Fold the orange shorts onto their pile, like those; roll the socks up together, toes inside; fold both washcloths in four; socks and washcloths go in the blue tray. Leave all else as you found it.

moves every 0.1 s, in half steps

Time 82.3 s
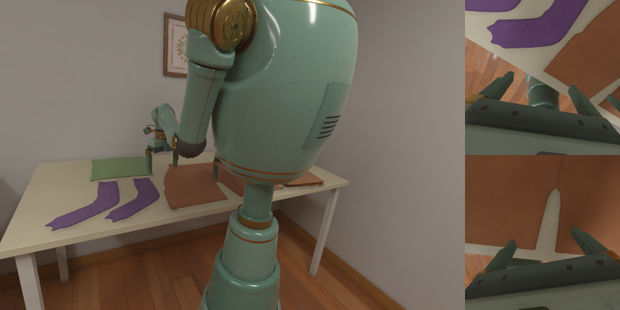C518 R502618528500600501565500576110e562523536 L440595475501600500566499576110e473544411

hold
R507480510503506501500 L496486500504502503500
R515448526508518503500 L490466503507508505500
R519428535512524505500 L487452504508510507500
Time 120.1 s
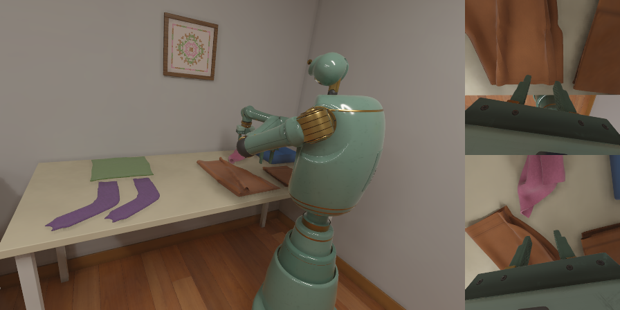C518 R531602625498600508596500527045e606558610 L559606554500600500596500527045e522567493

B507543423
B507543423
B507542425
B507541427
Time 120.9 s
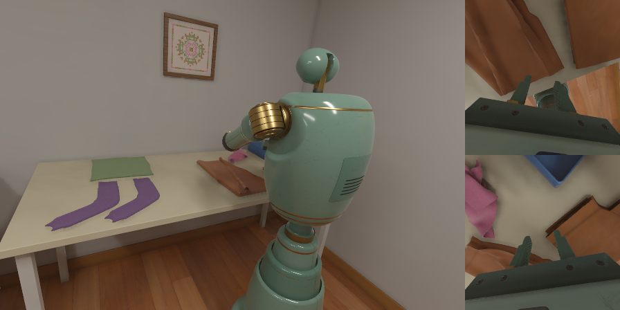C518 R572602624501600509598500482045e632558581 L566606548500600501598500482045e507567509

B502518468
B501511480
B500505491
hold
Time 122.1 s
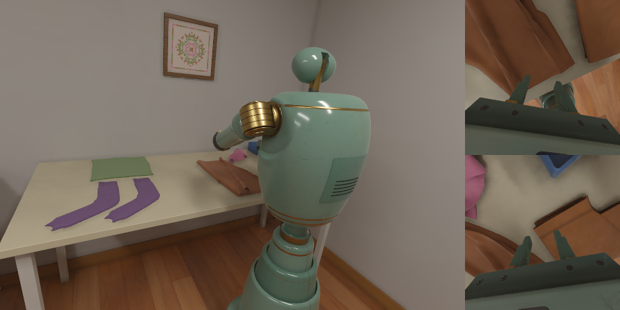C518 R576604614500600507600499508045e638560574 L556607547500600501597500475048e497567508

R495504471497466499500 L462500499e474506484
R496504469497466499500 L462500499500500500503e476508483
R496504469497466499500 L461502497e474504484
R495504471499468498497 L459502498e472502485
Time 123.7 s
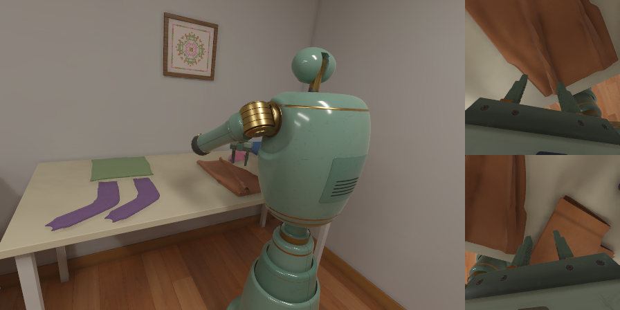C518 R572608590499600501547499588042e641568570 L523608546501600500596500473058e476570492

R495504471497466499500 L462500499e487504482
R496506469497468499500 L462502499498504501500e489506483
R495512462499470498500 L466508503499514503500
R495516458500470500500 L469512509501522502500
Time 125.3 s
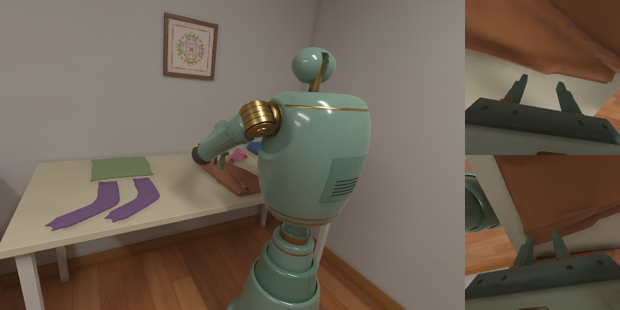C518 R567623552500600500456500590036e638584558 L495619555500600500557500418058e477578486

R498510472500482500500 L484508508500516500500
R500502491
hold
hold
hold
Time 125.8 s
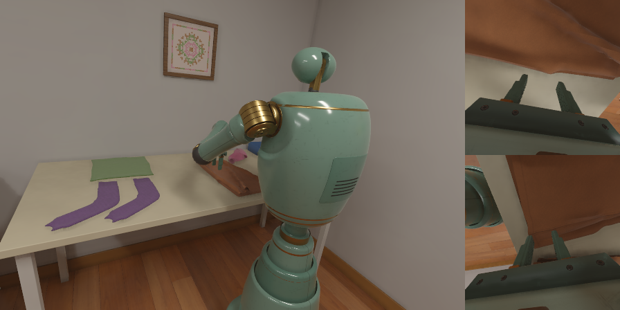C518 R567625548500600500449500586036e637585557 L493620556500600500551500414058e478578486

hold
R494520505e496516482
R487538509e492528470
R484544508
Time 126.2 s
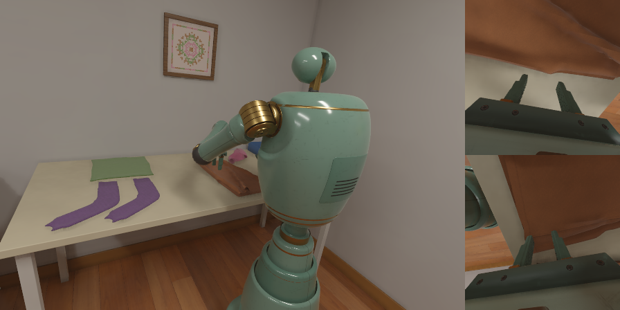C518 R565629550500600500449500586036e636588553 L493620556500600500551500414058e478578486

R485542510
R490532507
R498522501
R499516498
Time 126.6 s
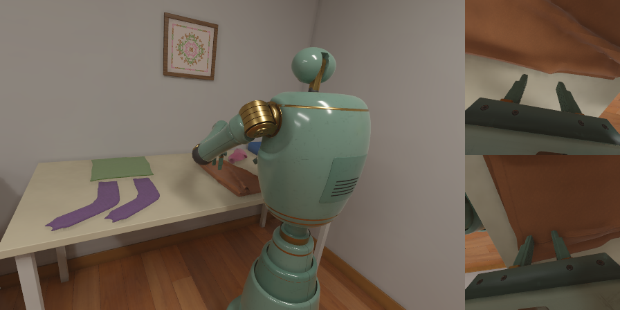C518 R563637551500600500449500586036e635591550 L493620556500600500551500414058e478578486

R500514500
R500508500
hold
hold
R500506500500500500494
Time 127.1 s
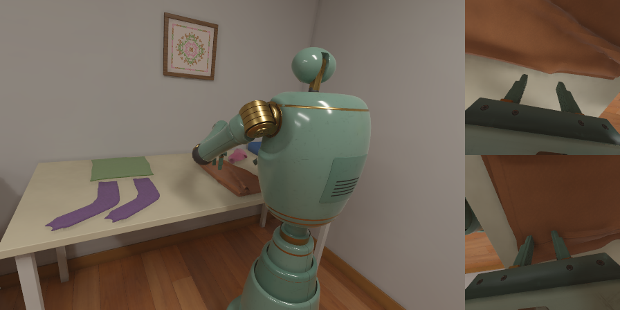C518 R563638551500600500449500586036e635592549 L493620556500600500551500414058e478578486

R501506502500500500490
R499506503
R499506503499500498495
R499504503
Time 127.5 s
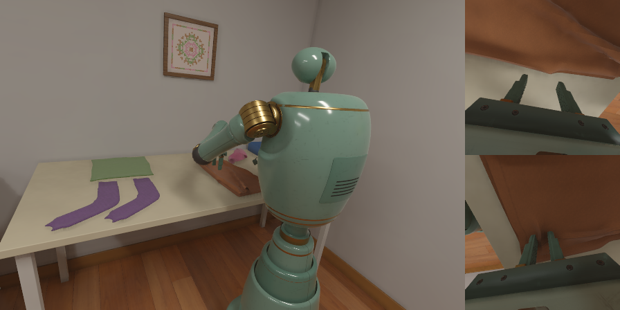C518 R563638552500600500449500586022e635592549 L493620556500600500551500414058e478578486

R499504503500500500495
hold
R501504502500500500495
R500504504
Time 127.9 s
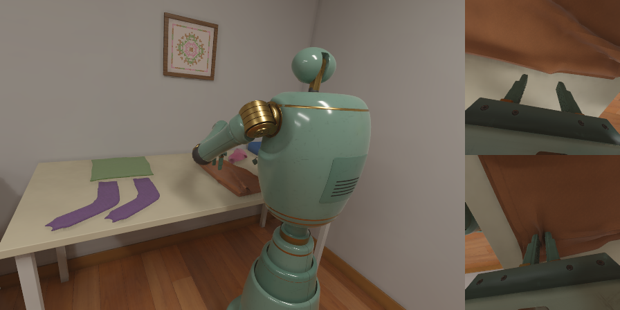C518 R562638552500600500449500586012e634592550 L493620556500600500551500414058e478578486

R500504504500500500497
R500504504
R499504503500500500497
R499504503
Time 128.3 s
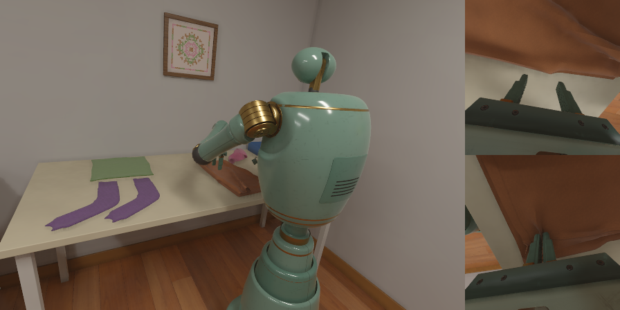C518 R562638553500600500448500586004e634592550 L493620556500600500551500414058e478578486

R500502504
R500502504
R500504504502502499495
hold
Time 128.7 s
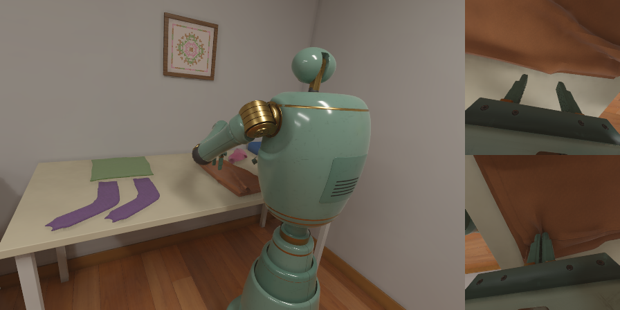C518 R562638554500600500449500586002e634591550 L493620556500600500551500414058e478578486

hold
hold
R504496503
R509488505
R512484505
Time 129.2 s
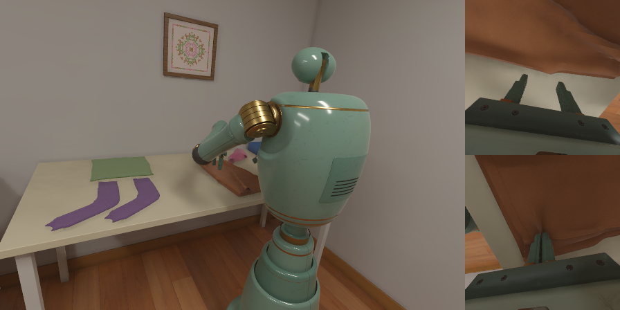C518 R563636554500600500449499586002e635591551 L493620556500600500551500414058e478578486

R512482507
R518488509
R524496513e521498498
R527500514
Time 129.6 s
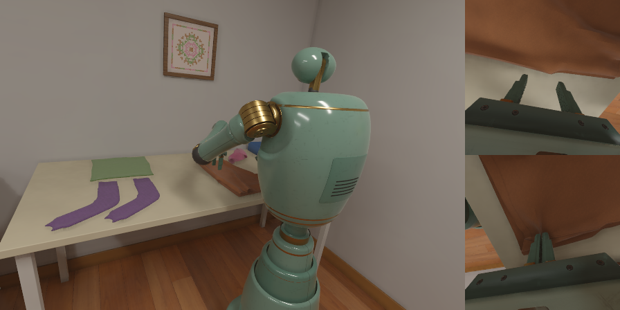C518 R567634557500600500449500586002e638590552 L493620556500600500551500414058e478578486

R527500514
R527500514
R524500513
R517500507
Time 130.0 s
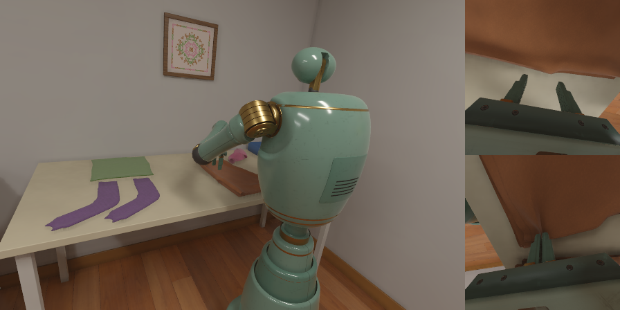C518 R572634559500600500449500586002e644588552 L493620556500600500551500414058e478578486

hold
R500498500499500498500
hold
hold
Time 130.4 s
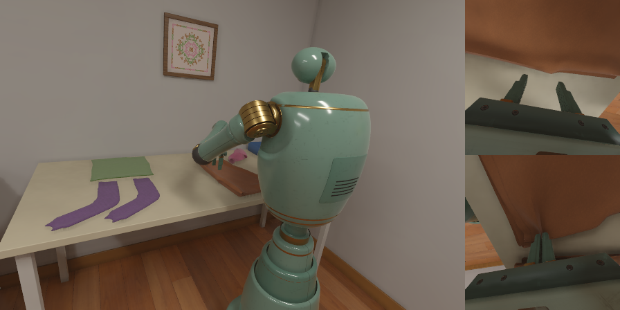C518 R573634560500600500449500586002e644588552 L493620556500600500551500414058e478578486

R502500499
hold
R502506499
R502514499
R503516501
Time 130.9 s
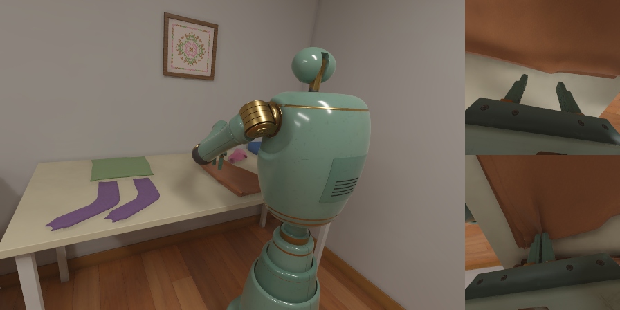C518 R573636560501600500449500586002e644589551 L493620556500600500551500414058e478578486

R503514501501500502510
R503508496500500500507
R504502494500500500509
R504502494
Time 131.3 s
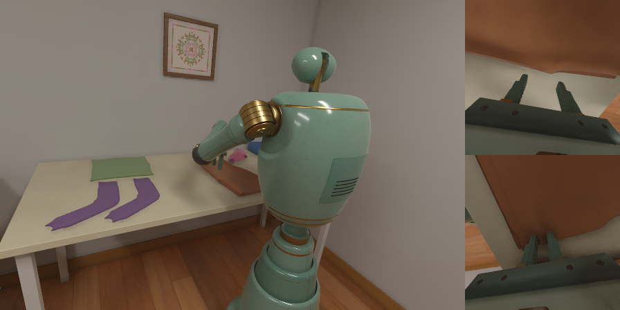C518 R573637559500600500449500586019e645589550 L493620556500600500551500414058e478578486

R505502493500500500509
R505502493
R505502493500500500510
R505502491
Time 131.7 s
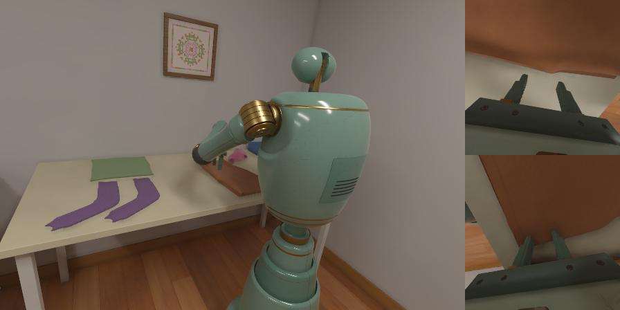C518 R574637558500600500449500586038e646589550 L493620556500600500551500414058e478578486

R505500491499500498504
R503486496
R497472504500500500503
R495466507
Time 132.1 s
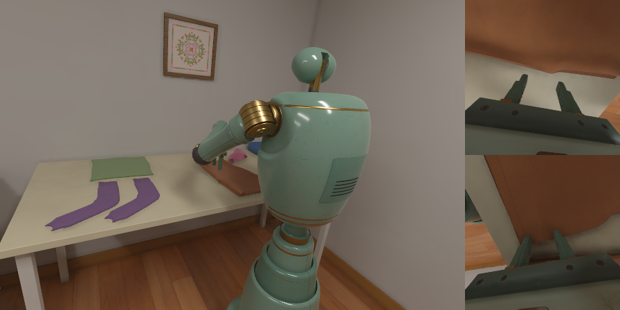C518 R574633558500600500449500586045e646588551 L493620556500600500551500414058e478578486

R490466512500500500503
R475474530e469492518
R457484552500500500504e451494518
R449488563e443492519
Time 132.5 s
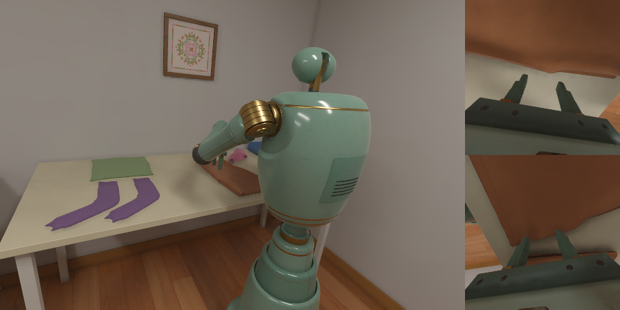C518 R567629566500600500449500586052e640586556 L493620556500600500551500414058e478578486

R448488566500500500503e441488520
R448486566e440486518
R449486565501500502503e438484515
R449488565e437482513
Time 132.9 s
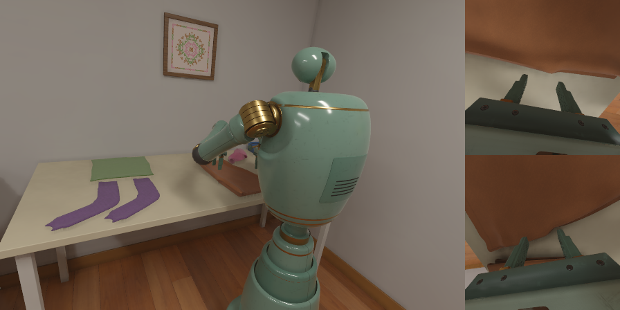C518 R556626581500600499449501586058e626583560 L493620556500600500551500414058e478578486

R452488561e439480512
R469492537
R491496513503500501500
hold
